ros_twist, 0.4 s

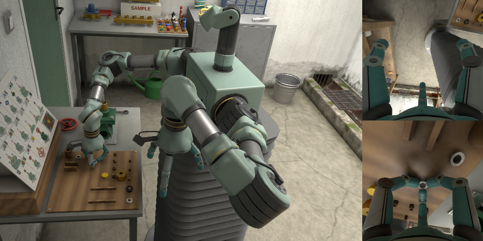R 461 -171 4, 0 0 -100, -31 -95 0, 17, tips 0 -16 133, 14 8 133, -14 8 134. L 278 299 366, 0 0 -100, 50 -87 0, 142, tips 0 82 147, 71 -41 147, -71 -41 147. Base. Camera 487 890 967, -29 -77 -57, -95 29 9

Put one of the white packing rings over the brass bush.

right_twist: {linear: {x: -0.001, y: 0.001, z: 0.032}, angular: {x: 0.00, y: 0.00, z: 0.00}}
right_gripper: {position: 0.001}
right_thumb: {thumb_x: 0.000, thumb_y: 0.003, thumb_z: -0.003}
right_index: {index_x: -0.003, index_y: -0.003, index_z: -0.002}
right_middle: {middle_x: 0.003, middle_y: -0.003, middle_z: -0.003}
left_twist: {linear: {x: 0.000, y: 0.000, z: 0.000}, angular: {x: 0.00, y: 0.00, z: 0.00}}
left_gripper: {position: 0.142}
left_thumb: {thumb_x: 0.000, thumb_y: 0.000, thumb_z: 0.000}
left_index: {index_x: 0.000, index_y: 0.000, index_z: 0.000}
left_middle: {middle_x: 0.000, middle_y: 0.000, middle_z: 0.000}
cmd_vel: {linear: {x: 0.000, y: 0.000}, angular: {z: 0.000}}
